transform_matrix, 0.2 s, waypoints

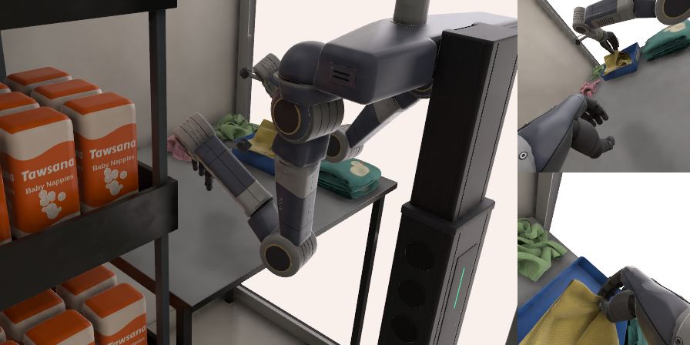R 580 -290 908, 0 -2 -100, 17 -99 2, 0, tips 15 44 122, 21 57 125, 4 58 125, -13 53 121, -28 55 109. L 416 137 923, 14 -16 -98, -63 74 -21, 31, tips 15 -24 124, 21 -70 125, 4 -70 125, -13 -70 122, -28 -72 110. Base. Camera -534 972 1560, 62 -65 -44, -70 -71 6
right matrix: 0.986 0.168 -0.001 0.580 0.168 -0.986 -0.016 -0.290 -0.003 0.016 -1.000 0.908; gripper: 0.000; thumb: 0.015 0.044 0.122; index: 0.021 0.057 0.125; middle: 0.004 0.058 0.125; ring: -0.013 0.053 0.121; little: -0.028 0.055 0.109
left matrix: -0.761 -0.635 0.136 0.416 -0.649 0.745 -0.155 0.137 -0.003 -0.206 -0.979 0.923; gripper: 0.031; thumb: 0.015 -0.024 0.124; index: 0.021 -0.070 0.125; middle: 0.004 -0.070 0.125; ring: -0.013 -0.070 0.122; little: -0.028 -0.072 0.110
base: 0.000 0.000 0.000

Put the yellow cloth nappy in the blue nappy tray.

right matrix: 0.971 0.241 0.005 0.583 0.241 -0.971 -0.002 -0.315 0.005 0.003 -1.000 0.893; thumb: 0.018 0.055 0.117; index: 0.020 0.047 0.121; middle: 0.005 0.054 0.123; ring: -0.013 0.054 0.121
left matrix: -0.761 -0.635 0.135 0.416 -0.649 0.745 -0.155 0.138 -0.002 -0.206 -0.979 0.923
base: 0.001 0.000 0.000
